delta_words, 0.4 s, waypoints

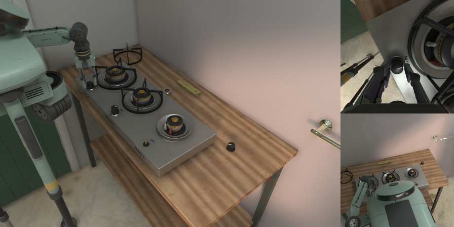R -376 743 1094, 0 100 0, 96 0 27, 35. Base. Camera 840, 1 65 76, 100 -1 0

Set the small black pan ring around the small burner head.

R up 4 tipaway 0 open 7 B500500500
